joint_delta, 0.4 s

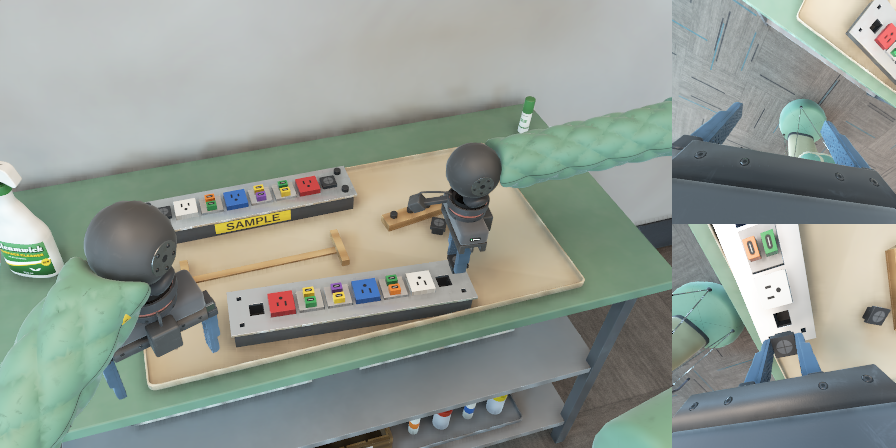R joints 118 54 -109 125 105 -84 2, 611 -210 110, -1 -1 -100, 91 -41 0, 31. L joints 118 68 -84 122 -63 111 -120, 545 345 312, 0 0 -100, 0 -100 0, 110. Torso joints 446. Camera 52 432 1004, 59 -40 -70, -55 -83 1

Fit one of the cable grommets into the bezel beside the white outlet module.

R476480498495478520499487 L500500500501501500500500
